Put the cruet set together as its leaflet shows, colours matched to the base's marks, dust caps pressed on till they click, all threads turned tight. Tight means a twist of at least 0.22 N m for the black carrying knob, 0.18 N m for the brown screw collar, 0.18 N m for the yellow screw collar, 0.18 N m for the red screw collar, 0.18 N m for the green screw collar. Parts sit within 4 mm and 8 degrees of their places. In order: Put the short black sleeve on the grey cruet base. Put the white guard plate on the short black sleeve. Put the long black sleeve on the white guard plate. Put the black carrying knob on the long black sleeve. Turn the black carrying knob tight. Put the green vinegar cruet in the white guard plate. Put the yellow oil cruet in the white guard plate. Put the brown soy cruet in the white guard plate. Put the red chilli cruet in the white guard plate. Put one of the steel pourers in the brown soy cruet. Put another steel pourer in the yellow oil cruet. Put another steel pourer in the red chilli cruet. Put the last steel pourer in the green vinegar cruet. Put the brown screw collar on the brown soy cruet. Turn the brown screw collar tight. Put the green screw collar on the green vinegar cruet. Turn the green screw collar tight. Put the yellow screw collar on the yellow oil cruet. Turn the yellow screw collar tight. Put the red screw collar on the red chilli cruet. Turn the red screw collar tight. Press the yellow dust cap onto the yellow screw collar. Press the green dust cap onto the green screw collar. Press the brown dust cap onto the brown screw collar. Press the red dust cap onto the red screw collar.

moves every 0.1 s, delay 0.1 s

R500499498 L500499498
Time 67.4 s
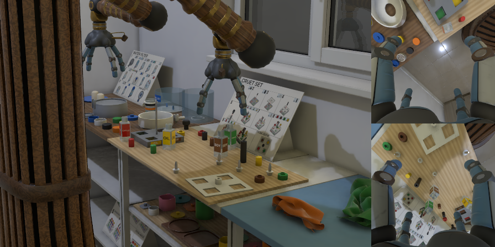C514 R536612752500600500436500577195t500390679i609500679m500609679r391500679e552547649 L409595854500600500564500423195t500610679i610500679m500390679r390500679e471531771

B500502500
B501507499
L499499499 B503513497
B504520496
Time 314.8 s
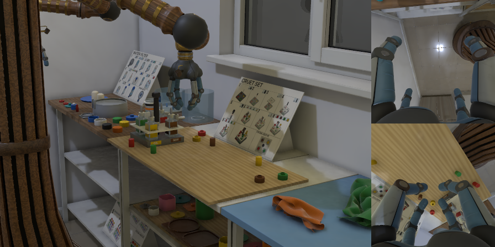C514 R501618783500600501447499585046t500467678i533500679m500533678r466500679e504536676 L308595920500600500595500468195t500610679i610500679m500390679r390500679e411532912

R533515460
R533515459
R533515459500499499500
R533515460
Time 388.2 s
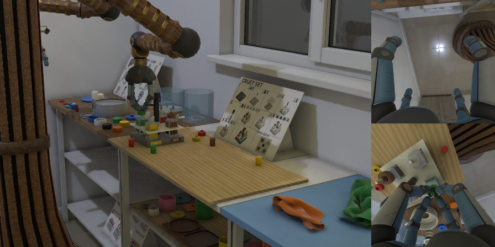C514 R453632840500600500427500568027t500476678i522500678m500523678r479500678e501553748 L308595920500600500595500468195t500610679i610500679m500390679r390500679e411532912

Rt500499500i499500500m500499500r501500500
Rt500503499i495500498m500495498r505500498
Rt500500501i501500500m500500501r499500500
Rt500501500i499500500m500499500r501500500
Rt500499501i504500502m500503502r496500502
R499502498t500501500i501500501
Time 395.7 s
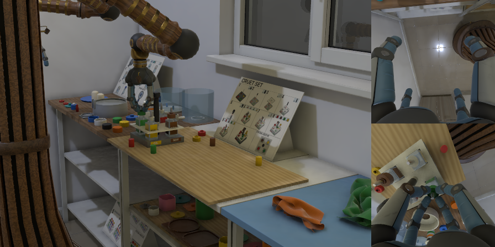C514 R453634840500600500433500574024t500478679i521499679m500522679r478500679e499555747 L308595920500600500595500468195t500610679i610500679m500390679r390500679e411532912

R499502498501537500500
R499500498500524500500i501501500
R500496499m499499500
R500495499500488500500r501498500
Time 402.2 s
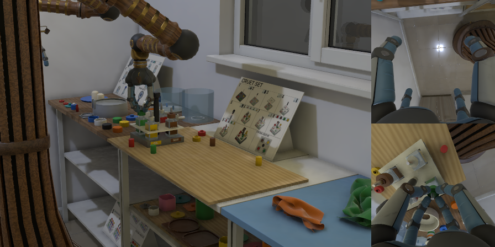C514 R453634840500600500433500574024t500478679i522500679m500522679r478500679e499556747 L308595920500600500595500468195t500610679i610500679m500390679r390500679e411532912

R499502498500537500500
R499500498500524500500m500501500
R499496498
R500496498500488499500i499500500
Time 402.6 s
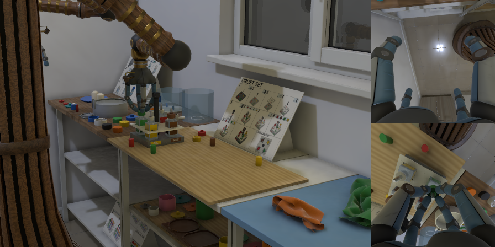C514 R453634840500600500477500597024t500478680i522500679m500522679r478500680e493564744 L308595920500600500595500468195t500610679i610500679m500390679r390500679e411532912

R500497499500467499500t500500499r500500499
R500499499500460500500e520474511
R500499499500465501500
R500502498500478501500
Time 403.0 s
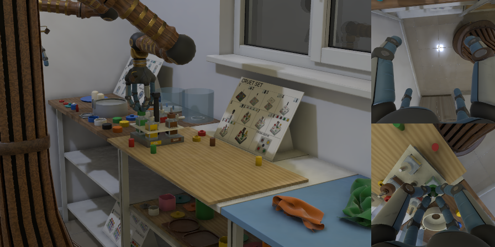C514 R453633840501600500442501581024t500478679i522500679m500522679r479500679e498557747 L308595920500600500595500468195t500610679i610500679m500390679r390500679e411532912

R499506498
R499505499501513500500
R499503499500534500500i501500500
R500503498500541500500m499500500r499500501e482524492
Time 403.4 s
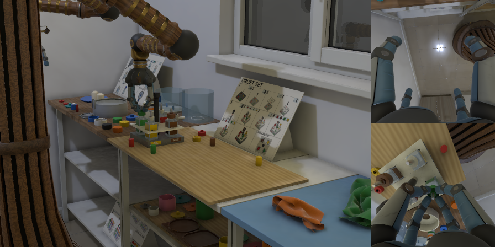C514 R453634840500600500433500574024t500478679i521499679m501522679r479500678e499556747 L308595920500600500595500468195t500610679i610500679m500390679r390500679e411532912

R500503498500537500500
R499500498500524500500r499499501
R499496498i501501501
R500496498500488500500r499499501
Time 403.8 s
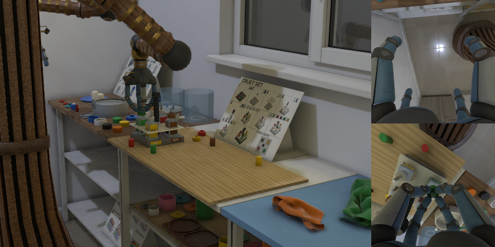C514 R453634840500600500477500597024t500478679i522500678m500522679r479501679e493564744 L308595920500600500595500468195t500610679i610500679m500390679r390500679e411532912

R500497499500467500500
R500498499500461500500i499500500e519474511
R500499499500465500500r501500499
R500502499500477500500
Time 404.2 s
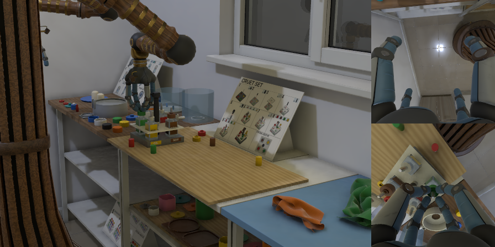C514 R453633840500600500448500585024t500478679i523500679m500522679r477500680e498557746 L308595920500600500595500468195t500610679i610500679m500390679r390500679e411532912

R499506498
R499505498501513500500
R500503498501535500500
R500503498500541500500e482524492
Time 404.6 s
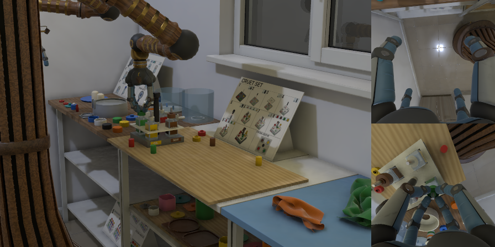C514 R453634840500600500432500574024t500478679i521500679m500522679r478500679e499556747 L308595920500600500595500468195t500610679i610500679m500390679r390500679e411532912

R500503498500537500500i501501500
R499500499500524500500
R499496499
R500496498500488500500
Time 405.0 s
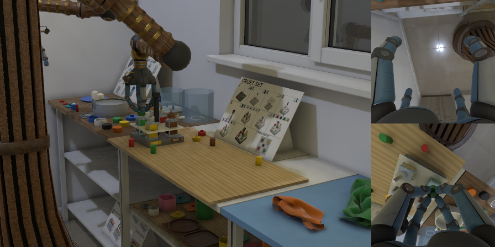C514 R453634840500600500477500597024t500478679i521500679m500522679r478501679e493564743 L308595920500600500595500468195t500610679i610500679m500390679r390500679e411532912

R500497498500467500500
R500498499500461500500e520474511
R500499499500465500500
R500502499500477500500
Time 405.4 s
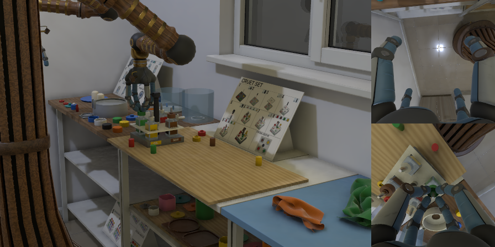C514 R453633840500600500442500582024t500478679i522500679m500522679r478500679e498558746 L308595920500600500595500468195t500610679i610500679m500390679r390500679e411532912

R499506499
R499505498500513500500
R500503498501535500500
R500503498501541500500e482525490
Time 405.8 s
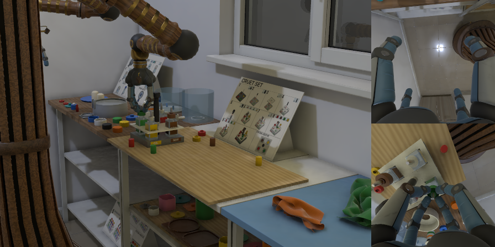C514 R453634840500600500428501570024t500478679i522500678m500522679r478500678e499556747 L308595920500600500595500468195t500610679i610500679m500390679r390500679e411532912

R499502498500537500500i500500501
R499500498500524500500r500500501
R499496499
R500495499500488500500
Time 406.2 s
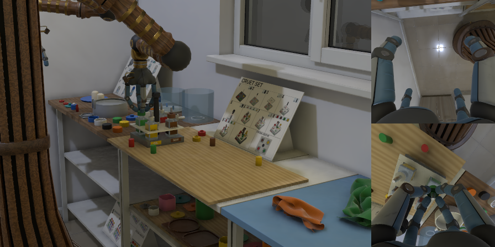C514 R453634840500600500476500597024t500478679i521500679m500522679r478500679e493565743 L308595920500600500595500468195t500610679i610500679m500390679r390500679e411532912

R500497498500467500500
R500499498500461500500e519473511
R500499499500465500500r500500499
R500501499500477500500
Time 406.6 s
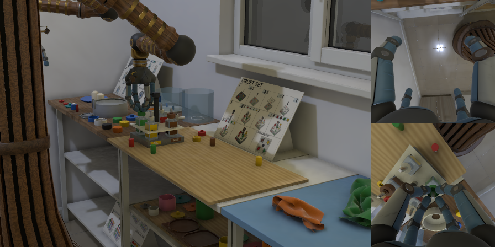C514 R453633840500600500448500585024t500478679i522500679m500522679r478500679e498558746 L308595920500600500595500468195t500610679i610500679m500390679r390500679e411532912

R499506498
R499505498500514500500
R500503498500535500500
R500503498501541500500
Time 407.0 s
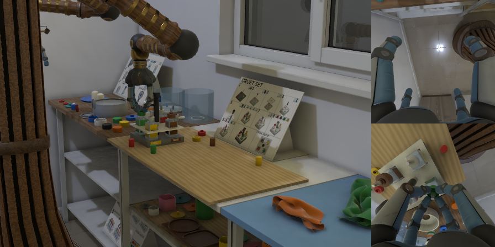C514 R453634840500600500429500570024t500478679i522500679m500522679r478501678e499556747 L308595920500600500595500468195t500610679i610500679m500390679r390500679e411532912

R500503498501537500500r500499501e483521493
R499500498500524500500
R499496499i501501500
R500496499500488500500r500498500
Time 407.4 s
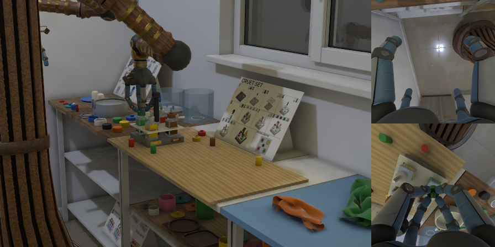C514 R453634840500600500475500597024t500478679i521500679m500522679r478501679e493564743 L308595920500600500595500468195t500610679i610500679m500390679r390500679e411532912

R500497498500467500500r500499500
R500498498500460500500
R500499499500465500500r500501500
R500502499500478500500
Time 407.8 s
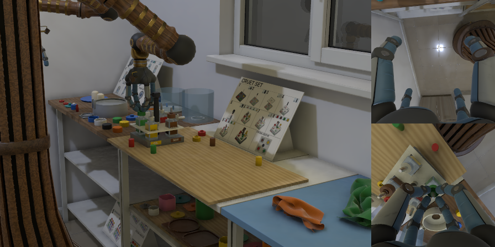C514 R453633840500600500442500581024t500478679i522500679m500522679r478499679e498558746 L308595920500600500595500468195t500610679i610500679m500390679r390500679e411532912

R499506499500491500500e504494504
R499505498
hold
Ri500499500
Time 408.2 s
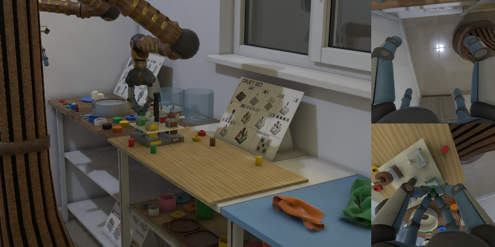C514 R453634840500600500426500568024t500478679i522500679m500522679r478500679e500554748 L308595920500600500595500468195t500610679i610500679m500390679r390500679e411532912

hold
R499503499500501500500
R499503499500515500500
R500502498500535500500t500500501i499500501m501500501
R500502498500541500500
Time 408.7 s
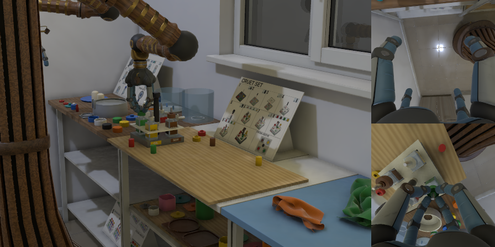C514 R453634840500600500438500579024t500478679i522499679m500522679r478500679e499556747 L308595920500600500595500468195t500610679i610500679m500390679r390500679e411532912

R499503498500537500500
R499500498500524500500
R499496498m499500500e498502500
R499496498500488499500r500499500e509489505
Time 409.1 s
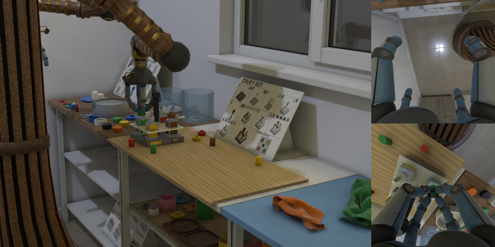C514 R453634840500600500478500597024t500478679i522500680m501522680r478501679e492565743 L308595920500600500595500468195t500610679i610500679m500390679r390500679e411532912

R500497499501467500500t500500499i500500499e517478509
R500498499500461500500
R500499498500465500500
R500502499500477500500
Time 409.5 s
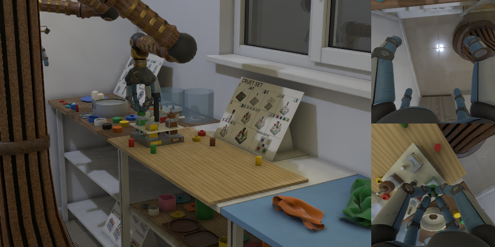C514 R453633840500600500442500582024t500478679i521500679m500522679r478500679e498557746 L308595920500600500595500468195t500610679i610500679m500390679r390500679e411532912

R500506499
R499505498500513501500
R500503498500534500500i501500501
R500503498500541500500e482524492
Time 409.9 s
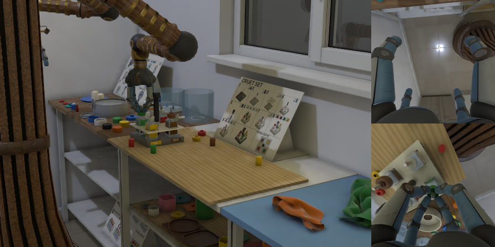C514 R453634840500600500438500578024t500478678i521499678m500521679r478500679e499556747 L308595920500600500595500468195t500610679i610500679m500390679r390500679e411532912

R500503498501537500500
R500500498500525500500t500500501i502501502
R499496498500510499500i502502502m500501500
R499496499500488499500r501500499
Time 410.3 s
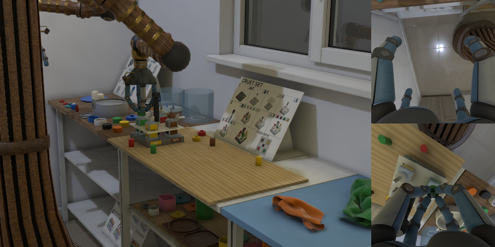C514 R453634840500600500478500598024t500478679i522500679m500522679r478500679e492565743 L308595920500600500595500468195t500610679i610500679m500390679r390500679e411532912

R500497499500467500500i500500499r501500500
R500498499500460500500e520473511
R500499498500464500500t500500499i499499499
R500502498500478500500
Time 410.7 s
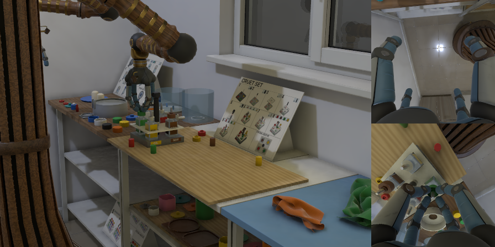C514 R453633840500600500442500581025t500478679i522500679m500522679r478500679e498558746 L308595920500600500595500468195t500610679i610500679m500390679r390500679e411532912

R499506499
R499505499500513500500
R500503498500534500500r499500500
R500503498500541501500i500501500e482525490
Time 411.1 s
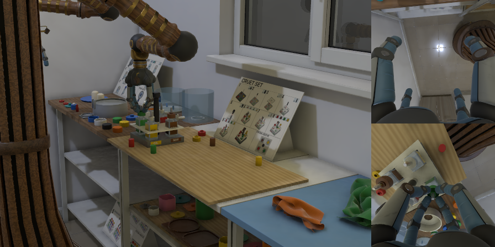C514 R453634840501600500438501579024t500478678i522499679m500522679r479500679e499556747 L308595920500600500595500468195t500610679i610500679m500390679r390500679e411531912

R499503498500537500500t500500501m500499500
R499500498500524500500
R499496499r499499501
R499496498500488500500
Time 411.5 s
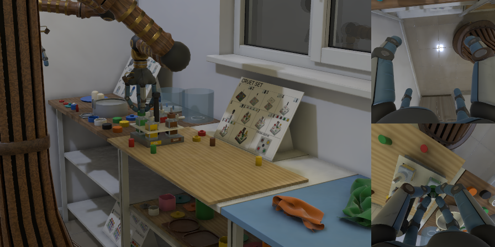C514 R453634840500600500478500598024t500478679i522500679m500522679r478500679e492565743 L308595920500600500595500468195t500610679i610500679m500390679r390500679e411532912

R499497498500467500500
R500498499500460500500e520473511
R500499499500465500500
R501502499500478500500
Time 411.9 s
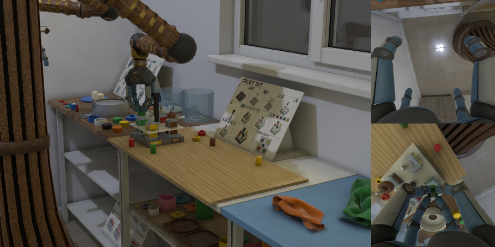C514 R453633840500600500437500577024t500478679i522500679m500521679r478500679e498558746 L308595920500600500595500468195t500610679i610500679m500390679r390500679e411532912

R500506499t500500499
R499505498501513500500
R499503498501534500500m500501500
R500503498500541500500r501501499e482524492
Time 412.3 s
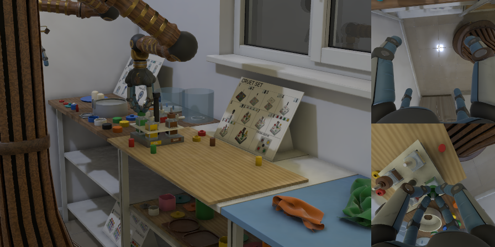C514 R453634840500600500433500574023t500478679i521499678m500521679r478500679e499556747 L308595920500600500595500468195t500610679i610500679m500390679r390500679e411531912

R500503498500537500500i501501501
R499500498500524500500
R499496499m499501501
R500495499500488499500t500500501i501501501
